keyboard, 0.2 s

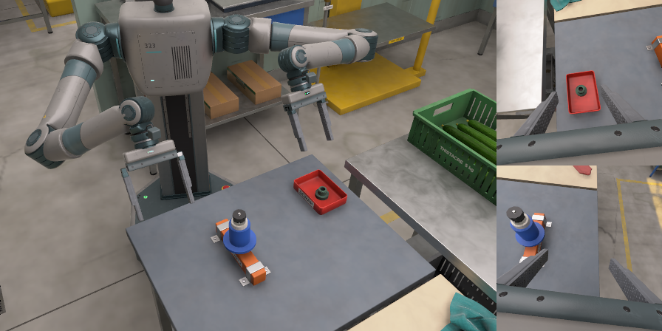R -209 867 813, 27 81 -53, -89 0 -45, 128. L 216 860 1083, 30 82 -48, -85 1 -53, 90. Base. Camera 1049, 1 66 75, 100 -1 0

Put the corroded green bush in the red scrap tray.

esc
